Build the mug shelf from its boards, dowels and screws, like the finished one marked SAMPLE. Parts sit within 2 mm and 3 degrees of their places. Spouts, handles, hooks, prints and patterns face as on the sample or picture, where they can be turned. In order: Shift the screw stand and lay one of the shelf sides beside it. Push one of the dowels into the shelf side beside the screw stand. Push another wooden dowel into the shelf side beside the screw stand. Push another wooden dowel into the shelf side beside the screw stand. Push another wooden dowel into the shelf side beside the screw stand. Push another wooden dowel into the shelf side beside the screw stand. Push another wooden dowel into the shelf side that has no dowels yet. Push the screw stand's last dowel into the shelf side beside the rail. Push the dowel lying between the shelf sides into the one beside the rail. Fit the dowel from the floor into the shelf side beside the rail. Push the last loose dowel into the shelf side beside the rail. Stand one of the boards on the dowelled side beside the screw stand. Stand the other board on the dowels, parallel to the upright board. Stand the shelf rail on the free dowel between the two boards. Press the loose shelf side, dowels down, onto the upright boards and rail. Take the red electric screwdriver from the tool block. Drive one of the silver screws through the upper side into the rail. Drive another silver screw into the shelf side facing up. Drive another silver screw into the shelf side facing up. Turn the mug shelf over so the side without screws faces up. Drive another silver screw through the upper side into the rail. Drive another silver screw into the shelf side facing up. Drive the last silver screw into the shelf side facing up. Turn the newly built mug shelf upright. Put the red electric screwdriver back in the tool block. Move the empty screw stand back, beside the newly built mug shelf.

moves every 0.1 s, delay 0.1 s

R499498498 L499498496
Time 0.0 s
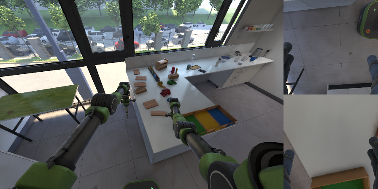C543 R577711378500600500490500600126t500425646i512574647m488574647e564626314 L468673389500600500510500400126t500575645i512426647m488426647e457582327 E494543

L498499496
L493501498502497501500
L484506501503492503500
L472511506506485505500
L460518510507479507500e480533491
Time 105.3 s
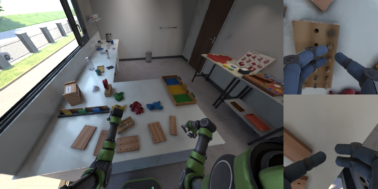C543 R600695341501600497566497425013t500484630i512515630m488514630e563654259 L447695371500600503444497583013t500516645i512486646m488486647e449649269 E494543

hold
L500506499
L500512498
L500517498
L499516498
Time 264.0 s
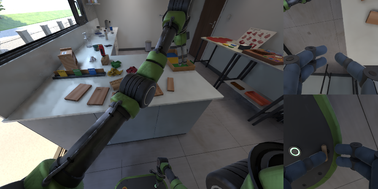C543 R538777278500600500530500595013t500484629i512515630m488515630e557655240 L557551377529594482518513597013t500516645i512485646m488486646e499548313 E494543

R502499510
R502499510
R503499509
R503500509
R503499510
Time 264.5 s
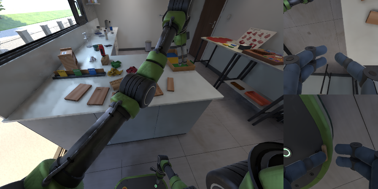C543 R539777282500600500530500595013t500484629i512515630m488515630e556655244 L557551377529594482518513597013t500516645i512485646m488486646e499548313 E494543

R503499510
R503499510
R503500509
hold
hold
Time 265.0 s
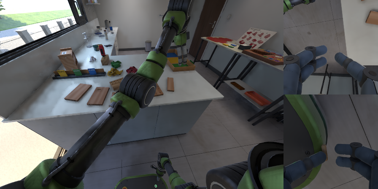C543 R541777286500600500530500595013t500484629i512515630m488515630e555655247 L557551377529594482518513597013t500516645i512485646m488486646e499548313 E494543

hold
hold
hold
R500499502
R501499504
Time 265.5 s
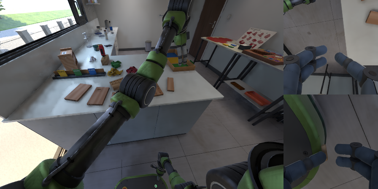C543 R541777287500600500530500595013t500484629i512515630m488515630e555655248 L557551377529594482518513597013t500516645i512485646m488486646e499548313 E494543

R501499506
R502499506
R502499507
R502499507
R502500507
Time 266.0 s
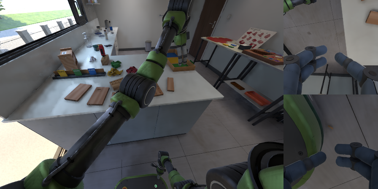C543 R542777289500600500530500595013t500484629i512515630m488515630e555655250 L557551377529594482518513597013t500516645i512485646m488486646e499548313 E494543

R502500507
R502500506
R502499506
R501499504
hold
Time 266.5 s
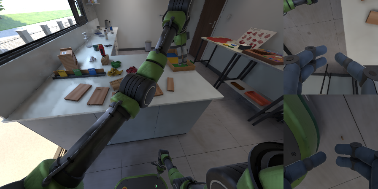C543 R542777292500600500530500595013t500484629i512515630m488515630e554655253 L557551377529594482518513597013t500516645i512485646m488486646e499548313 E494543

hold
hold
hold
hold
hold
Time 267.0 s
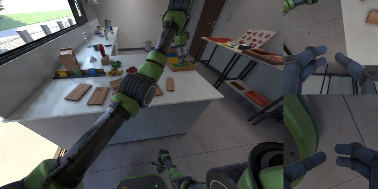C543 R543777292500600500530500595013t500484629i512515630m488515630e554655254 L557551377529594482518513597013t500516645i512485646m488486646e499548313 E494543

R500493500
R501487500500501500500
R506480503500507500500
R513478506500513500500
R522478511500521500500
R527479513500526500500
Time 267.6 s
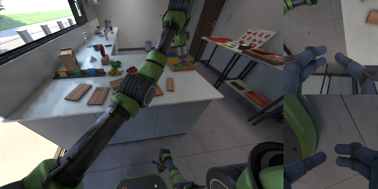C543 R544772293500600500536500593013t500484629i512515630m488515630e555655248 L557551377529594482518513597013t500516645i512485646m488486646e499548313 E494543

R528481514500528500500
R526483512500526499500
R521487510500521499500
R515490507500515499500
R509494504500509500500
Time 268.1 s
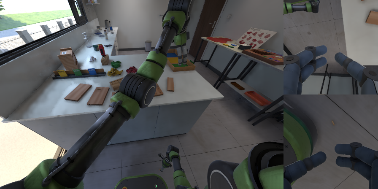C543 R555764298500600500566500575013t500484629i512515630m488515630e555655245 L557551377529594482518513597013t500516645i512485646m488486646e499548313 E494543

hold
hold
hold
hold
R500502500 L499502498
R500506500e500507500 L499506499e500505500
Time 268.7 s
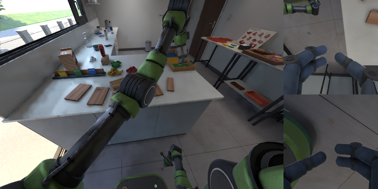C543 R557763299500600500572501569013t500484629i512515630m488515630e554655245 L557551377529594482518513597013t500516645i512485646m488486646e499548313 E494543

R500512500e500513500 L499512499e500511500
R499517500e500520498 L499517499e499516500
R499522499e500524499 L499522498e499522500
R499527499e500526501 L499527498e500528500
R500533499e501527504 L499532498e500534501
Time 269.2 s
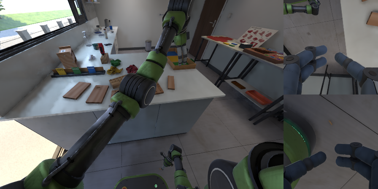C543 R557763300500600500572500569013t500484629i512515630m488515630e554654245 L557551377529594482518513597013t500516645i512485646m488486646e499547313 E494543

R500533500e501527505 L499532499e500533501
R500530500e501527503 L498530499e500530501
R500527500e500527500 L498527499e499527500
R500527500e500528500 L498527498e500528500
R500528500e500528501 L499528498e500528500
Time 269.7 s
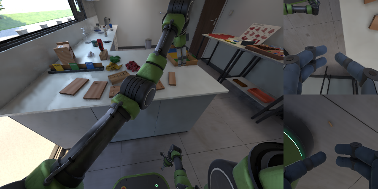C543 R557764300500600500572500569013t500484629i512515630m488515630e555654246 L557552377529594482518513597013t500516645i512485646m488486646e499549314 E494543

R500527500e500528500 L499527498e500526500
R500527500e500528500 L499527499e500526500
R500527500e500528500 L499527499e500527500
R499527499e500528499 L499526499e500526500
R499527500e500528500 L499527499e500527500
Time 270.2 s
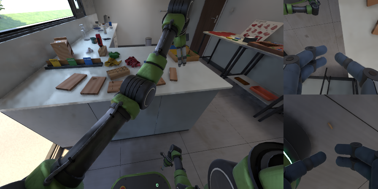C543 R557764300500600500572500569013t500484629i512515630m488515630e555654246 L557552377529594482518513597013t500516645i512485646m488486646e499549314 E494543

R499528500e500528500 L499527498e500527500
R500528500e500528500 L499528498e500528500
R500528500e500528500 L499527498e500528500
R500527500e500528499 L499527499e500527500
R500528499e500528500 L499527499e500527500
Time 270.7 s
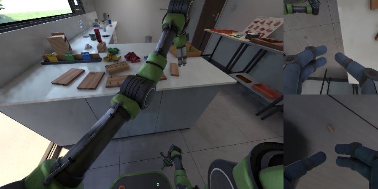C543 R557764300500600500572500569013t500484629i512515630m488515630e555654246 L557552377529594482518513597013t500516645i512485646m488486646e499549314 E494543

R500528499e500528500 L499528499e500528500
R500528499e500528500 L499528499e500528500
R500527500e500528500 L499528499e500528500
R500527500e500528500 L499527499e500527500
R500527500e500528500 L499526499e500527500
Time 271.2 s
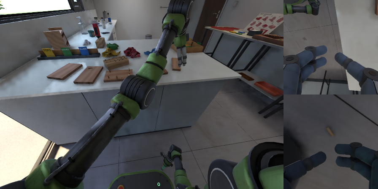C543 R557764300500600500572500569013t500484629i512515630m488515630e555654246 L557552377529594482518513598013t500516645i512485646m488486646e499549314 E494543

R500525500e500528498 L499524498e499524500
R500521500e499528495 L499520498e499519499
R500515500e499521496 L499515498
R500509500e499513497 L499509499
Re500504500
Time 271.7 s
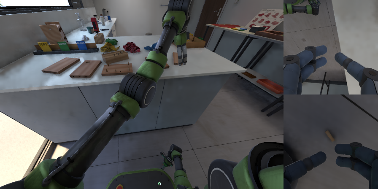C543 R557763299500600500572500569013t500484629i512515630m488515630e554654245 L557550377529594482518514597013t500516645i512485646m488486646e499547313 E494543

hold
L499500499
hold
hold
R500508500
R501516500501500499500
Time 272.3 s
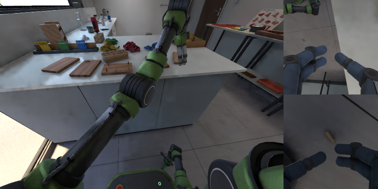C543 R557763300500600500572500569013t500484629i512515630m488515630e554655245 L557551377529594482518513597013t500516645i512485646m488486646e499548313 E494543

R502524501
R502526501
R502524501
R501519500
R500512500
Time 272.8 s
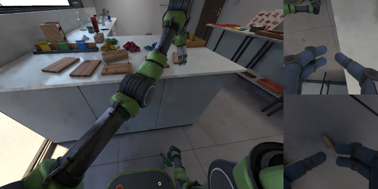C543 R558771300501600500572499569013t500484629i512515630m488515630e556655252 L557551377529594482518513597013t500516645i512485646m488486646e499548313 E494543

R500505500
hold
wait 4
R501499500
hold
hold
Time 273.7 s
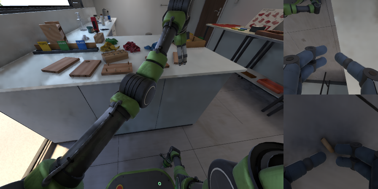C543 R558774300501600500572499569013t500484629i512515630m488515630e557655255 L557551377529594482518513597013t500516645i512485646m488486646e499548313 E494543

hold
hold
hold
R500500500
hold
R500501500
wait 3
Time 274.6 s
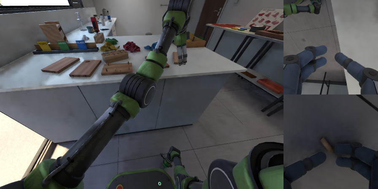C543 R558775300501600500572499569013t500484629i512515630m488515630e557655256 L557551377529594482518513597013t500516645i512485646m488486646e499548313 E494543

hold
R500500500
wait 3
R499501500
R499503500
R499504500
R499504500500500501500
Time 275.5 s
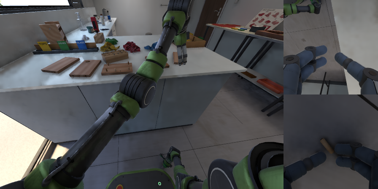C543 R558775300501600500572499569013t500484629i512515630m488515630e557655256 L557551377529594482518513597013t500516645i512485646m488486646e499548313 E494543

hold
hold
hold
hold
Rt500505500i500495500m500495500
hold
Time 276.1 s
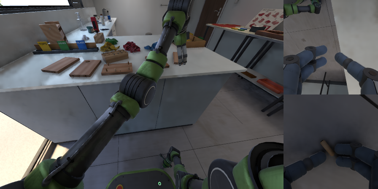C543 R558777300500600500572500569013t500484629i512515630m488515630e558655258 L557551377529594482518513597013t500516645i512485646m488486646e499548313 E494543

Rt500505500
Rt500505500i500495500m500495500
Rt500505500i500495500m500495500
Rt500505500i500495500m500495500
R500500500t500500499i500499500m500500499
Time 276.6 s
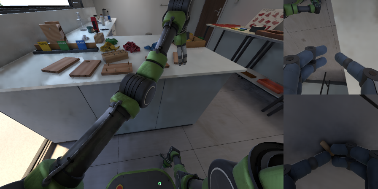C543 R558777300500600500572500569000t500492629i512508631m488507631e558655258 L557551377529594482518513597013t500516645i512485646m488486646e499548313 E494543

Rt500501499i500498498m500500499
Rt500501498i500497497m500500499
Rt500503499i500496497m500498499
hold
R500500500t500502500
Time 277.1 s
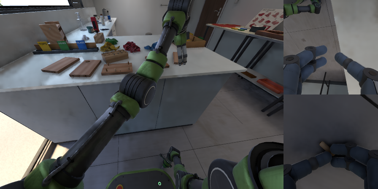C543 R558777300500600500572500569000t500493628i512508631m488506629e558654258 L557551377529594482518513597013t500516645i512485646m488486646e499548313 E494543

hold
hold
hold
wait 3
R500496500
R500492500
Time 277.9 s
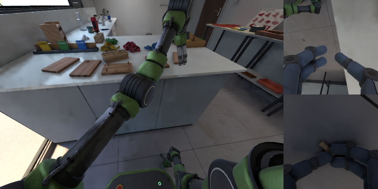C543 R558777300500600500572500569000t500493628i512508631m488505629e558654259 L557551377529594482518513597013t500516645i512485646m488486646e499548313 E494543

R500489500
R500488499
R500488499
R500488500
R500491500
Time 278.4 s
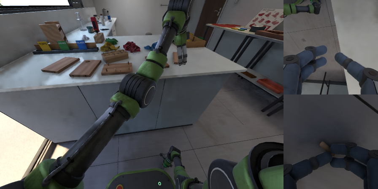C543 R558773300500600500572500569000t500494629i512508631m488505629e557655254 L557551377529594482518513597013t500516645i512485646m488486646e499548313 E494543

hold
hold
R500499499
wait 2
R500498500t500501500i500495496 L499498499
R500496500e500496501 L499495499e500495500
R500491500e500491501 L499491499e500491500
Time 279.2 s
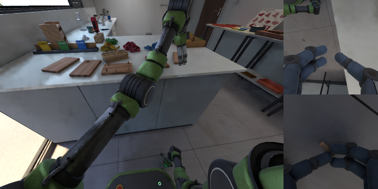C543 R558771300500600500572500569000t500493629i512508631m488505629e556655252 L557551377529594482518513597013t500516645i512485646m488486646e499548313 E494543

R500486500e500485502 L499485499e500486500
R500480500e500480502 L499480498e500481500
R500476500e500476501 L499476499e500476500
R500471500e500474499 L499471499e500471500
R500467500e499473496 L499467499e499465499
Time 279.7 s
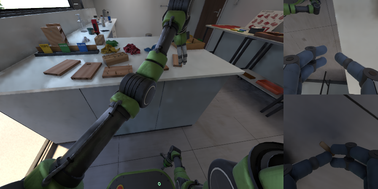C543 R558771300500600500572500569000t500493629i512508631m488505629e556655252 L557550377529594482518513597013t500516645i512485646m488486646e499548313 E494543

R500467500e499473496 L499466499e499465499
R500469500e499473498 L499469498e499468500
R500472500e500473500 L499472499e500472500
R500473500e500473501 L499473499e500473500
R499472500e500473501 L499472499e500472500
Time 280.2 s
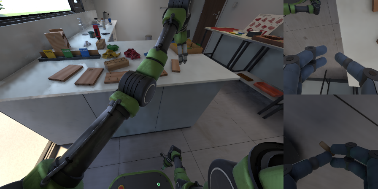C543 R558769300500600500572500569000t500493629i512508631m488505629e556655250 L557549377529594482518514597013t500516645i512485646m488486646e499546313 E494543

R499471500e500473500 L499471498e500471500
R500472500e500473501 L499472498e500472500
R500474500e500473502 L499473498e500474500
R500475500e501473503 L499475499e500475500
R500473500e500473501 L499473499e500473500
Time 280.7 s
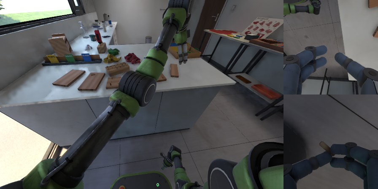C543 R558769300500600500572500569000t500493629i512508631m488505629e556655250 L557549377529594482518513597013t500516645i512485646m488486646e499546313 E494543

R500472500e500473501 L499473499e500472500
R500471499e500473500 L499471499e499470500
R500472499e500473501 L499472499e500472500
R500473500e500473502 L499473499e500473500
R500473500e500473502 L499472498e500473500
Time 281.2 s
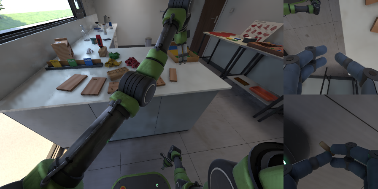C543 R558769300500600500572500569000t500493629i512508631m488505629e556655250 L557549377529594482518513597013t500516645i512485646m488486646e499546313 E494543

R500472500e500473501 L499472498e500471500
R499473500e500473501 L499472498e500472500
R499473500e500473501 L499472498e500472500
R499473500e500473502 L499473499e500473500
R500471500e500473501 L499472499e499471500
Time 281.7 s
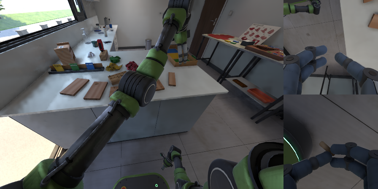C543 R558769300500600500572500569000t500493629i512508631m488505629e556655250 L557549377529594482518513597013t500516645i512485646m488486646e499546313 E494543

R500472499e500473501 L499473499e499472500
R500473499e500473501 L498473498e500473500
R500473499e500473501 L498472498e500473500
R500473500e501473502 L499473498e500473500
R500473500e500473502 L499472499e500472500
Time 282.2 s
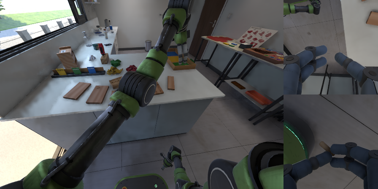C543 R558769300500600500572500569000t500493629i512508631m488505629e556655250 L557549377529594482518514597013t500516645i512485646m488486646e499546313 E494543

R500474500e501473503 L499474499e500474500
R500477500e501473506 L499477499e500478501
R500482500e502476507 L499482498e500483501
R500487499e501483506 L499487498
R499493499
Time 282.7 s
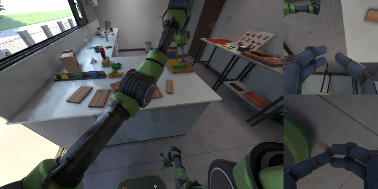C543 R558771300500600500572500569000t500493629i512508631m488505629e556655251 L557550377529594482518513598013t500516645i512485646m488486646e499547313 E494543

hold
hold
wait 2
R500498499 L498498499
R500495499e500496501 L498495499e499494500
R500490499e500491501 L498490499e499489500
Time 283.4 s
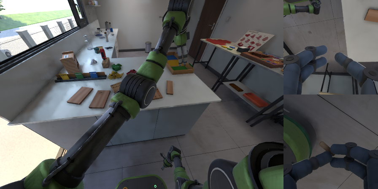C543 R558771300500600500572500569000t500493629i512508631m488505629e556655252 L558551377529594482518513597013t500516645i512485646m488486646e499548313 E494543

R500484500e500485502 L499483498e500484500
R500478500e500479502 L499478498e500478500
R500473500e500475500 L499473498e500472500
R500468499e499473497 L499468498e499466499
R499467499e499473496 L499466498e499464499
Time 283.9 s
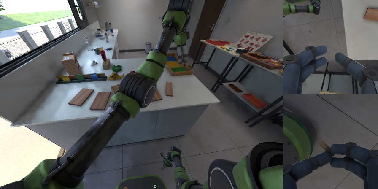C543 R558771300500600500572500569000t500493629i512508631m488505629e556655251 L557550377529594482518513597013t500516645i512485646m488486646e499548313 E494543

R499468499e499473498 L499468498e499467500
R499469500e500473499 L499469498e499468500
R500472500e500473502 L498473499e499472500
R500472500e500473502 L498472499e499472500
R500472500e500473502 L498472499e499472500
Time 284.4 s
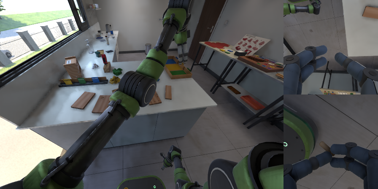C543 R558769300500600500572500569000t500493629i512508631m488505629e556655250 L558549377529594482518514597013t500516645i512485646m488486646e499546313 E494543

R500472500e500473502 L499472498e500472500
R500472499e500473501 L499472498e500471500
R499473499e500473502 L499473498e500472500
R499472499e500473501 L499472498e499471500
R499473500e500473502 L498472498e499472500
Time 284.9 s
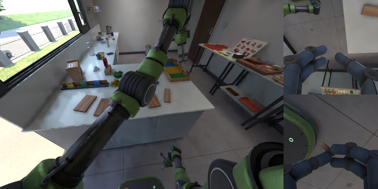C543 R558769300500600500572500569000t500493629i512508631m488505629e556655250 L557549377529594482518514597013t500516645i512485646m488486646e499546313 E494543

R500473500e501473503 L498473498e500473500
R500473500e501473503 L498473498e499472500
R500472500e500473502 L499473498e499471500
R500472499e500473501 L499472498e499470500
R499472499e500473501 L499472498e499471500
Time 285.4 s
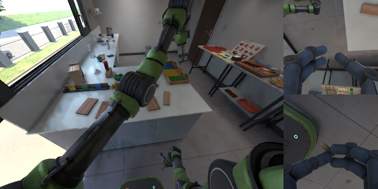C543 R558769300500600500572500569000t500493629i512508631m488505629e556655250 L557549377529594482518514597013t500516645i512485646m488486646e499546313 E494543

R499472499e500473501 L499471498e499471500
R499472500e500473501 L498472498e499471500
R500473499e500473502 L498472498e499472500
R500472499e500473502 L498472499e499471500
R500472499e500472502 L499472499e499471500
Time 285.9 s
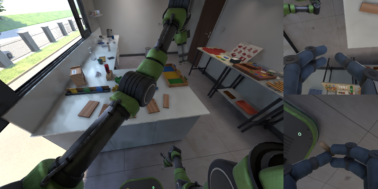C543 R558769300500600500572500569000t500493629i512508631m488505629e556655250 L557549377529594482518514597013t500516645i512485646m488486646e499546313 E494543

R499474500e501472504 L499474498e500474500
R499478499e502472508 L499478498e500479501
R499484500e502478508 L498484498e500485501
R500490499e501487506 L498490498
hold
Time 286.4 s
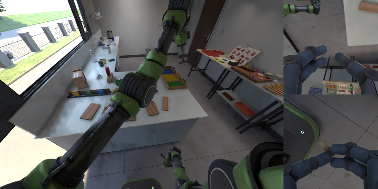C543 R558771300500600500572500569000t500493629i512508631m488505629e556655251 L557550377529594482518513598013t500516645i512485646m488486646e499548313 E494543

hold
hold
R500494505502502502500
R500489511504504504500 L499499498
R501481519507507508500
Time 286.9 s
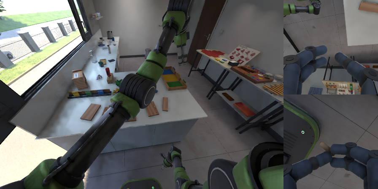C543 R558771300498600501573500569000t500493629i512508631m488505629e556655251 L557551377529594482518513597013t500516645i512485646m488486646e499548313 E494543

R502476524510510511500
R504472528513512513500
R506471529514512514500 L499500498
R508470530514512514500 L500506496502499502500
R510471529514512514500 L502516494504499504500
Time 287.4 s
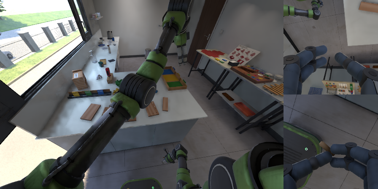C543 R559761312484597518582503558000t500493629i512508631m488505629e555655248 L558551377529594482518513598013t500516645i512485646m488486646e499548313 E494543

R512471529515512514500 L505532490506497506500
R513472528516512513500 L508545486507496508500
R513472528517512512500 L509557483507493509500
R513472527517512511500 L510563480505491509500
R513471527517512511500 L509567478503489507500
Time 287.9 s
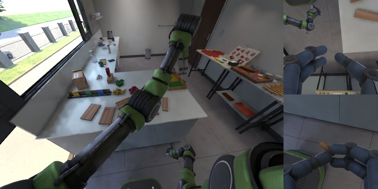C543 R564749324471586542589509544000t500493629i512508631m488505629e555655248 L560567373521598491511506599013t500516645i512485646m488486646e504565310 E494543

R512470527518512510500 L508568478501488505500
R511469526518512509500 L508568479500487504500
R511468524518513508500 L508568480499486503500
R510467522518513508500 L509568481498486502500
R509465521519513508500 L509568482498485501500
